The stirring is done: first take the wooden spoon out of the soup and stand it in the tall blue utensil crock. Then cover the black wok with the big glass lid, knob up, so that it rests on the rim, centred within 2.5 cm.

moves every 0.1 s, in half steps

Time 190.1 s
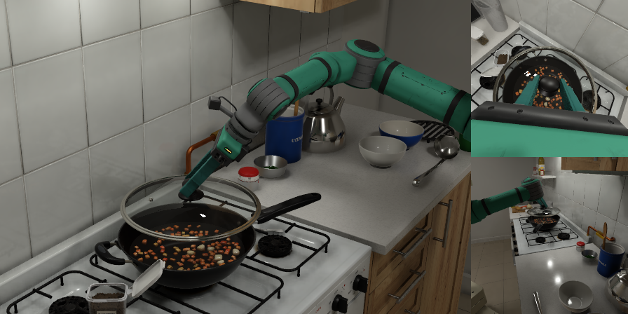C523 R475686636438578508512500599053e580632706

R492522493498498500500
R500510502
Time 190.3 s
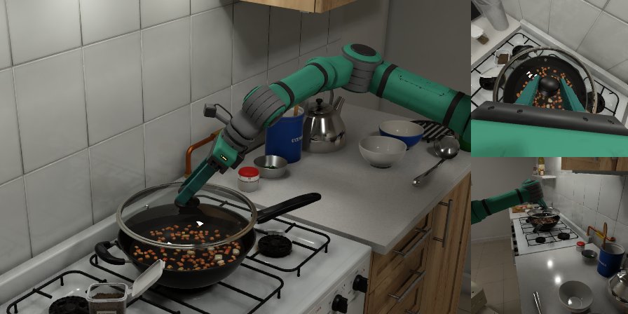C523 R474688634438578507511500599053e579634705

hold
R500494502
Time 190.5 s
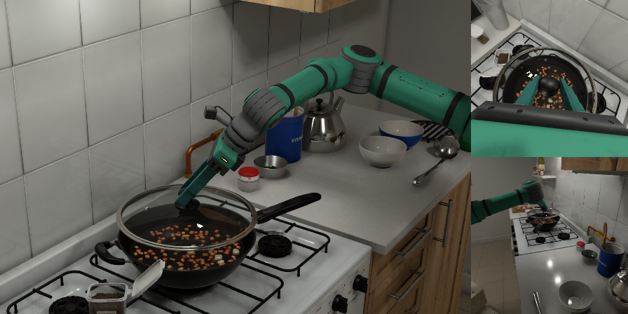C523 R474690634438578506511500599053e579634705

hold
hold
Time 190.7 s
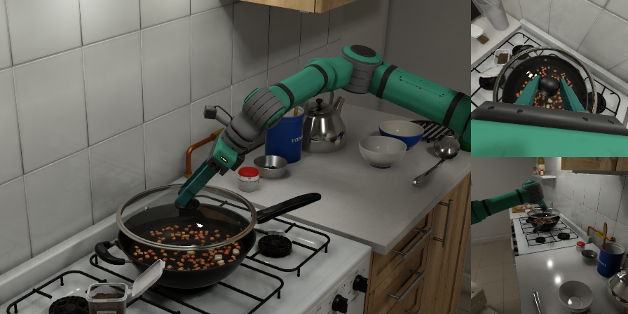C523 R473690635438578507511500599053e579634705

hold
hold
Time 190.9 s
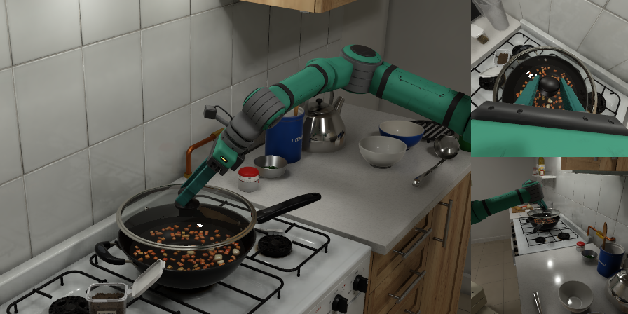C523 R473690635438578507511500599053e579634705

hold
R502494502
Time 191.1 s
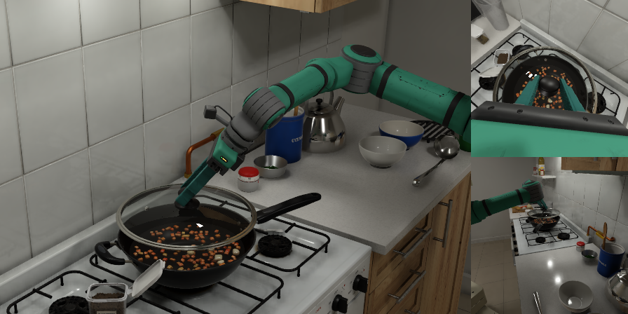C523 R473690635438578507511500599053e579634705

hold
hold
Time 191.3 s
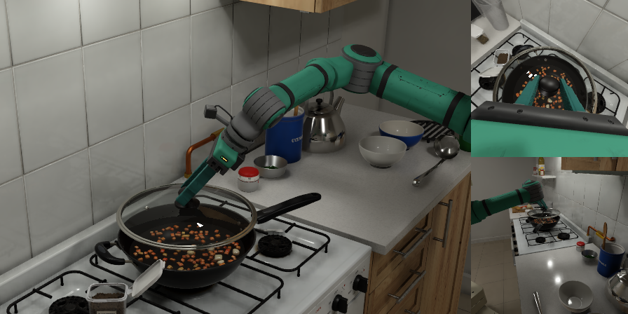C523 R474689635438578507511500599053e579634705

hold
R500502500e498510500
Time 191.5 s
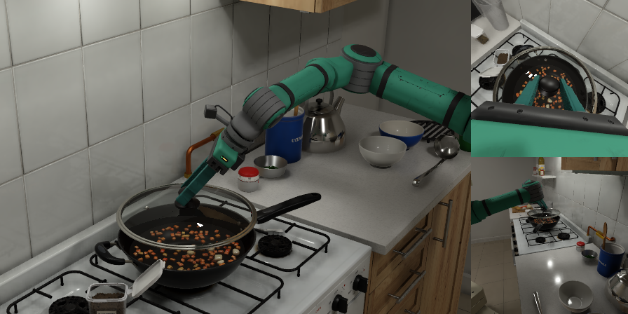C523 R474689635438578507511500599053e579634705

R500512500
R502526500
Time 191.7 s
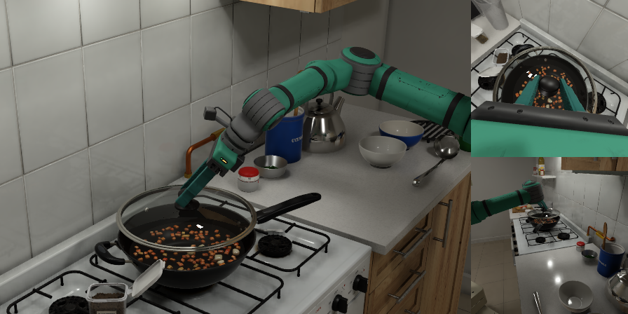C523 R473691635438578507511500599053e579636706

R504536499
R502538500
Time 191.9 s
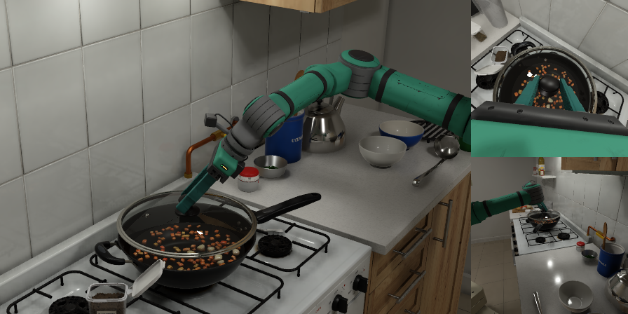C523 R474696635438578507511500599053e578638706

R500532500
R502524500
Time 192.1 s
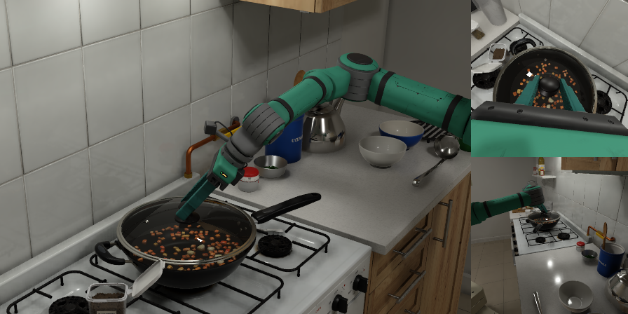C523 R473700635438578507511500599053e578640706

R502516502
hold
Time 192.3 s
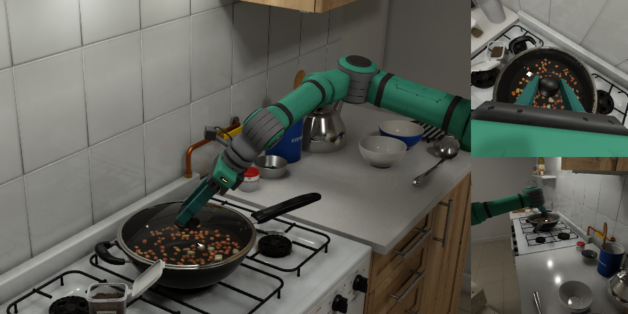C523 R474702635438578507511500599053e578641706

hold
R500502500500500500532
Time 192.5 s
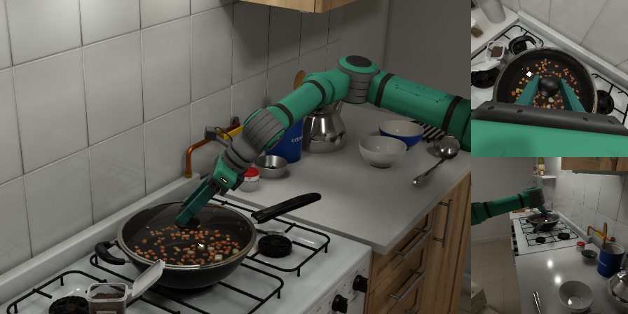C523 R474702635438578507511500599053e578641706

hold
hold
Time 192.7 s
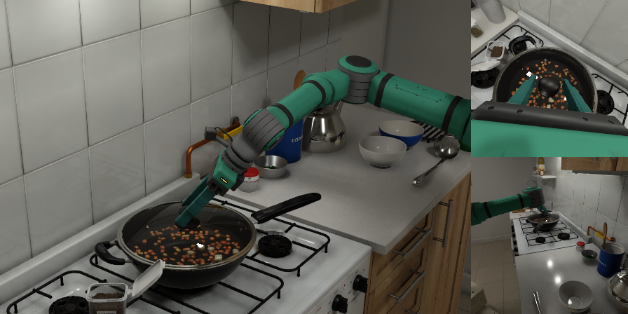C523 R473702635438578507511500599070e578641706

hold
R502500500
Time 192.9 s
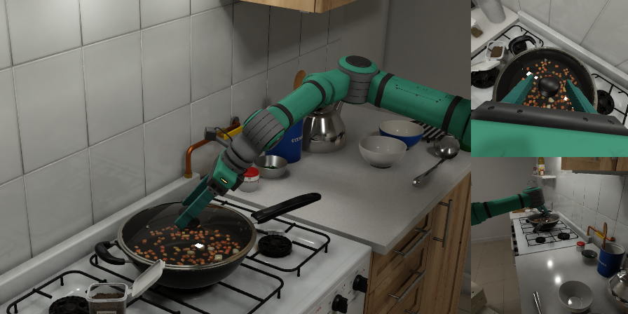C523 R473702635438578507511500599085e578642706

R504490499
R508478500
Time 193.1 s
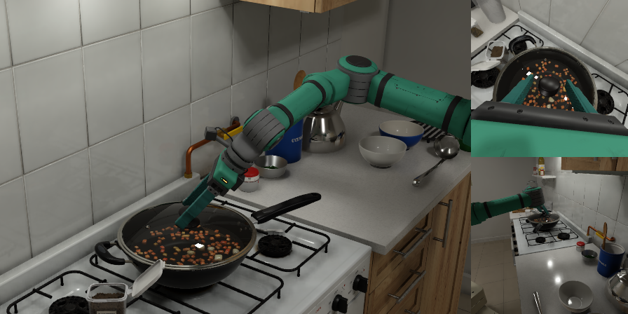C523 R474701635438578507511500599085e578641706

R518458500
R524438499
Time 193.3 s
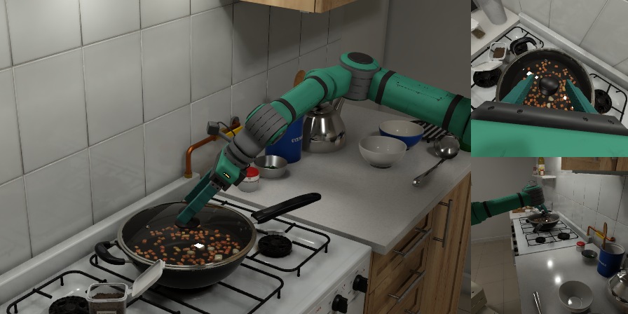C523 R476697635437578506511500599085e579638707

R533420499
R536410496
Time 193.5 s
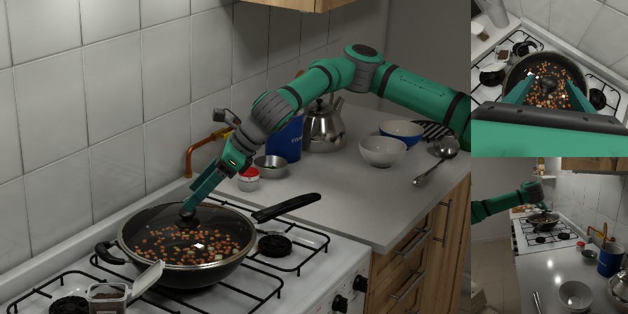C523 R479689634437578506511500599085e581633708

R540402497e522448505
R542402495
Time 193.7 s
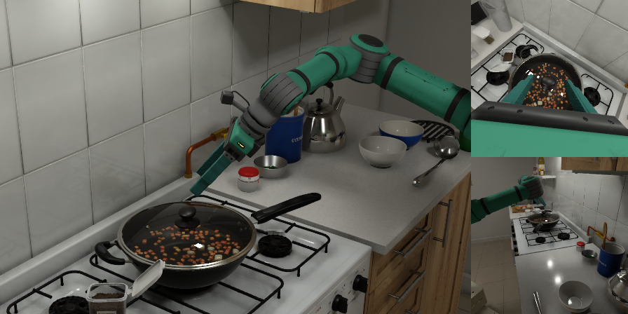C523 R483678634437578506511500599085e583627709

R538414498e517462502
R530430495e504492501
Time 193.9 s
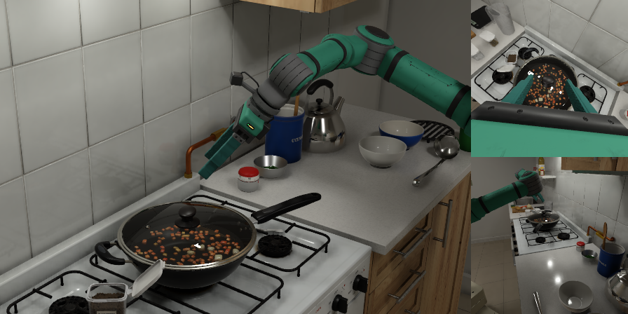C523 R488668633437578507511500599085e586622709

R520452500e498504500
R512470499
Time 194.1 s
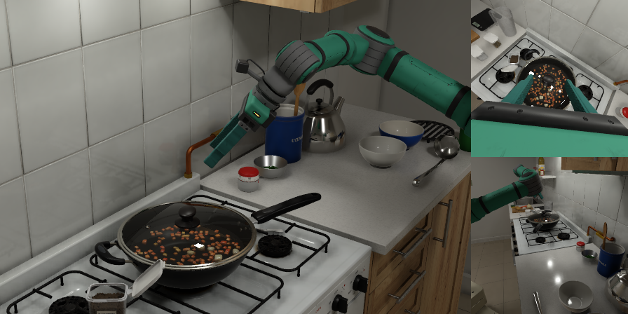C523 R490663633438578506511500599085e586623709

R506486501
R500496500
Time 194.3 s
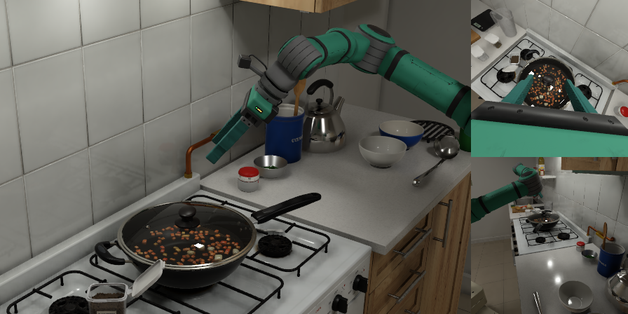C523 R491661633438578506511500599085e586622709

hold
hold
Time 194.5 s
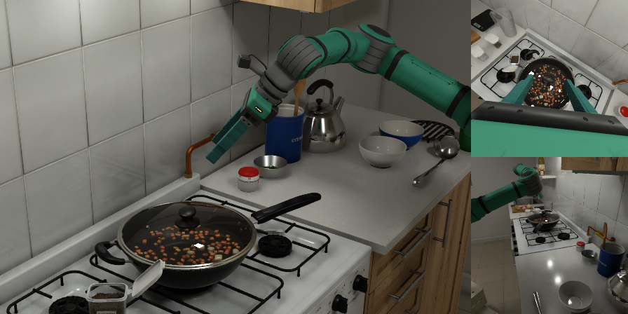C523 R491661633438578507511500599085e586622709

hold
hold
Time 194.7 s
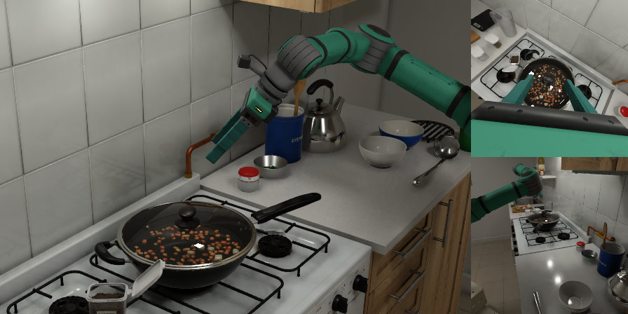C523 R491661633438578507511500599085e586622709

hold
hold
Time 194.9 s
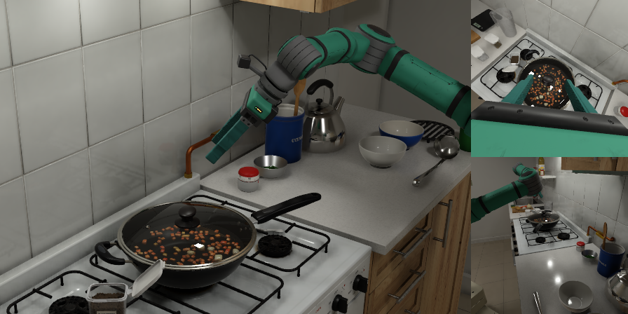C523 R491661633438578507511500599085e586622709

hold
hold
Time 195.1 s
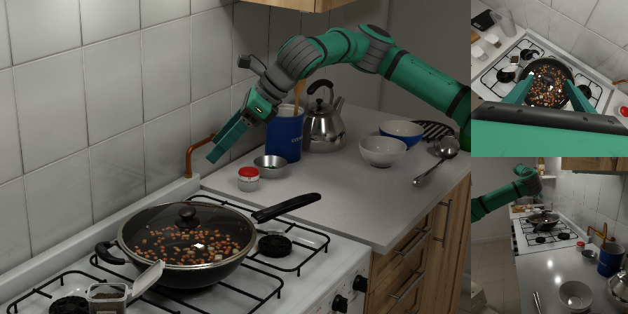C523 R491661633438578507511500599085e586622709

hold
hold
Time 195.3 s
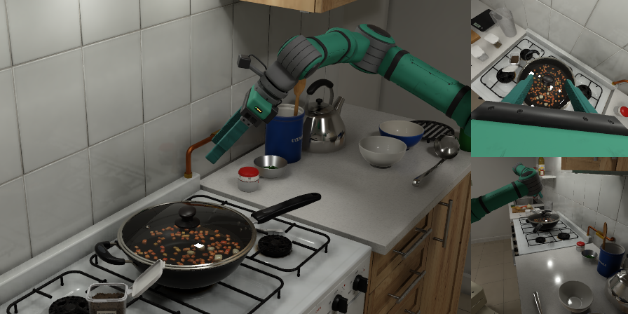C523 R491661633438578507511500599085e586622709

hold
hold
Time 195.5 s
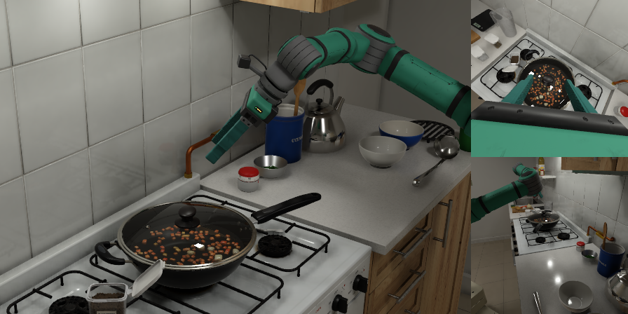C523 R491661633438578507511500599085e586622709

hold
hold
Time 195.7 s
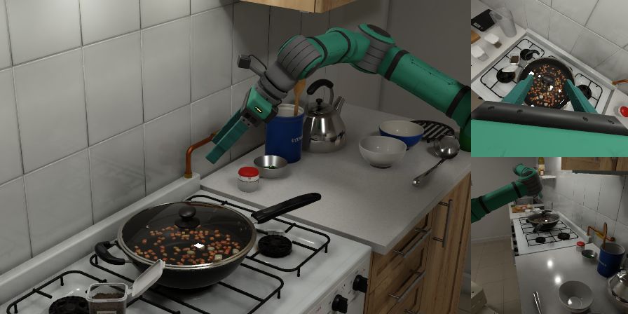C523 R491661633438578507511500599085e586622709

done
